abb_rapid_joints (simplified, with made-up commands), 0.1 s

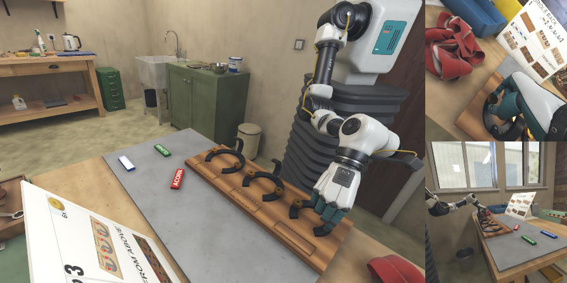R joints 21 12 82 -14 -75 43, 532 -384 55, 0 0 -100, 72 -70 0, 13, tips 15 27 125, 15 65 126, 7 44 71, -10 42 62, -21 41 56. Torso joints 442. Base. Camera 828 -712 447, -86 10 -50, 9 99 5
MoveAbsJ [20.6,11.7,81.6,-13.8,-74.7,42.9], v10, fine, tool0;
g_MoveTo 12.6;
Set_thumb [15.1,27.2,124.9];
Set_index [14.8,65.2,125.8];
Set_middle [6.9,44.5,70.8];
Set_ring [-9.7,41.8,61.9];
Set_little [-21.0,40.5,56.0];
Set_torso [441.6];
Set_base [0.0,0.0,0.0];

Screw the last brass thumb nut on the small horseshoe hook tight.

g_MoveTo 15.8;
Set_thumb [8.5,25.7,124.9];
Set_index [19.9,66.7,125.8];
Set_middle [6.8,44.4,70.8];
Set_ring [-9.8,41.8,61.2];
Set_little [-21.4,40.6,55.3];
Set_base [0.0,0.1,0.0];
